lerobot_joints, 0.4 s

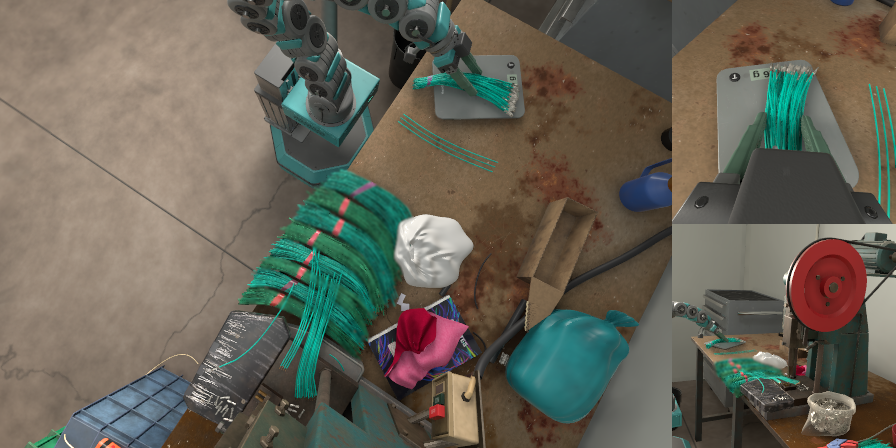R joints -10 -11 10 31 -23 14 8, 428 67 793, 72 22 -66, 29 -96 0, 44. Torso joints 156. Camera 401 -498 1505, -9 13 -99, 84 55 0
{"j1.pos": -10.3, "j2.pos": -10.9, "j3.pos": 10.4, "j4.pos": 31.1, "j5.pos": -23.1, "j6.pos": 13.9, "j7.pos": 7.8, "grip.pos": 55, "t1.pos": 156.1}

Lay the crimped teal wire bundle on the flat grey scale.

{"j1.pos": -10.3, "j2.pos": -11.0, "j3.pos": 10.3, "j4.pos": 31.1, "j5.pos": -23.1, "j6.pos": 13.8, "j7.pos": 7.8, "grip.pos": 80, "t1.pos": 156.0}
